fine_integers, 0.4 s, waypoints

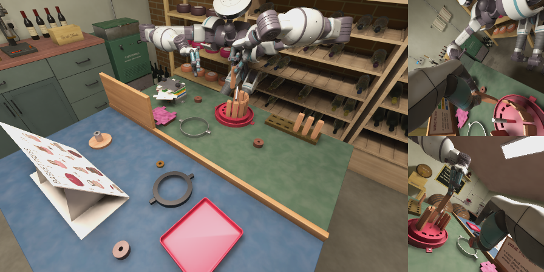R 655 107 194, 38 60 -71, 39 59 71, 24, tips 21 27 153, 22 89 154, 8 54 93. L 604 311 251, 23 -15 -96, 36 93 -6, 0, tips 21 -43 152, 25 -69 154, 8 -56 78. Base. Camera 1450 779 660, -58 -45 -67, -62 79 1
65473,10650,19392,7780,26043,10848,2389,2115,2714,15346,2213,8855,15432,845,5431,9296,60412,31083,25062,5107,28318,-1622,0,2119,-4329,15246,2457,-6865,15441,846,-5574,7820,0,0,0

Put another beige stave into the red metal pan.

65407,10728,19428,7765,26044,10855,2344,2150,2690,15321,2209,8880,15451,839,5429,9326,60373,30650,17830,5734,28193,-1856,0,2337,-6032,14684,2746,-5215,14776,846,-5572,7805,-3,8,1
